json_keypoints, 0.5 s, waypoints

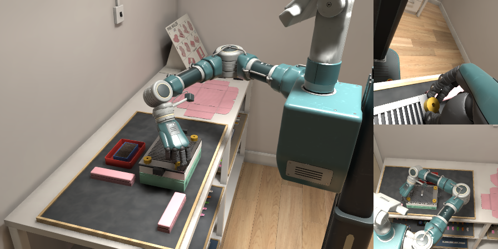R 406 25 110, 0 -2 -100, -81 58 -1, 18, tips 14 28 124, 24 61 126, 6 62 125, -9 40 60, -21 40 55. Base. Camera 20 855 743, 35 -81 -48, -91 -41 2
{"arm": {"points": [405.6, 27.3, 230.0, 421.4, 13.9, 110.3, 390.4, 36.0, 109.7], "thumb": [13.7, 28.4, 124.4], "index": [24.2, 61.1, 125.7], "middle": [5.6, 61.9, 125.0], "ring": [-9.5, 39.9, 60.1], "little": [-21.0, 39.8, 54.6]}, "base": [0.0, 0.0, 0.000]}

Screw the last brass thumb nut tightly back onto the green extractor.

{"arm": {"points": [405.8, 27.7, 231.7, 405.8, 15.5, 111.8, 405.9, 38.7, 111.7], "thumb": [17.7, 46.2, 119.5], "index": [22.1, 50.9, 122.7], "middle": [5.5, 54.8, 122.0], "ring": [-10.4, 41.7, 56.7], "little": [-21.2, 41.0, 51.4]}, "base": [-0.1, 0.1, 0.000]}
